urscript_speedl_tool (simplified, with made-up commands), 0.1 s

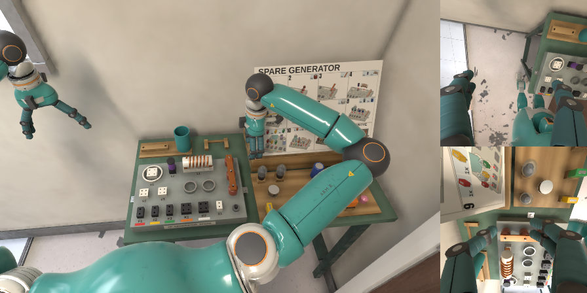R 95 644 563, -1 100 0, 18 0 -98, 54, tips 0 -36 145, 12 35 146, -12 35 146. L -451 511 521, 0 100 0, 98 0 18, 126, tips 0 75 145, 12 -74 147, -12 -74 147. Base. Camera 1621, -1 75 66, 100 1 0

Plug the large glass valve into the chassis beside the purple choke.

right: speedl(in_tool([0.274, 0.058, 0.001, 0.01, 0.04, -0.19]), a=5)
right: rq_move(146)
right: set_thumb([0.000, 0.000, 0.000])
right: set_index([0.000, 0.000, 0.000])
right: set_middle([0.000, 0.000, 0.000])
left: speedl(in_tool([0.000, 0.000, 0.000, 0.00, 0.00, 0.00]), a=5)
left: rq_move(0)
left: set_thumb([0.000, 0.000, 0.000])
left: set_index([0.000, 0.000, 0.000])
left: set_middle([0.000, 0.000, 0.000])
set_base([0.000, 0.000, 0.00])
